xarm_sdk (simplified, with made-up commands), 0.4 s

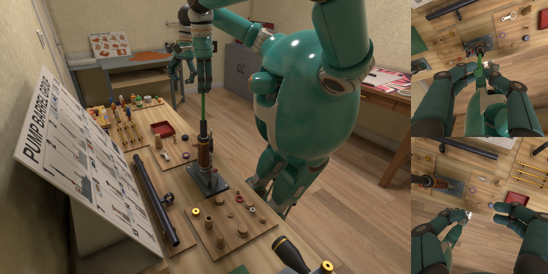R 445 -109 333, 21 15 -97, 57 -82 -1, 45, tips 0 -32 130, 12 30 130, -12 31 130. L 400 93 381, 0 0 -100, -8 -100 0, 8, tips 0 13 145, 12 -12 146, -12 -11 146. Base. Camera 542 733 617, -19 -82 -54, -97 23 -1
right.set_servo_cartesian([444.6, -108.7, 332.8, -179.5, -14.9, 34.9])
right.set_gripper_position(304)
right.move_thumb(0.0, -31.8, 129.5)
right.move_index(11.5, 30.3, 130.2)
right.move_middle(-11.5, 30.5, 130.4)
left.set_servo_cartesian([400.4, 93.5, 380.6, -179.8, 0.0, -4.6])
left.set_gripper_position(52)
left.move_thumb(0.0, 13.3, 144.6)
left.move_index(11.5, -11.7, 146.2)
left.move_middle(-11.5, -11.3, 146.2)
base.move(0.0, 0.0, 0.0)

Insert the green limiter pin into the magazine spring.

right.set_servo_cartesian([444.3, -108.7, 333.1, -179.5, -14.9, 34.9])
right.set_gripper_position(308)
right.move_thumb(0.0, -31.6, 129.0)
right.move_index(11.5, 30.6, 130.3)
right.move_middle(-11.5, 30.8, 130.5)
left.set_servo_cartesian([400.5, 91.3, 330.4, -179.7, 0.0, -4.6])
left.set_gripper_position(0)
left.move_thumb(0.0, 0.4, 138.7)
left.move_index(11.5, -0.8, 141.4)
left.move_middle(-11.5, -1.4, 142.1)
base.move(-0.2, 0.0, 0.0)
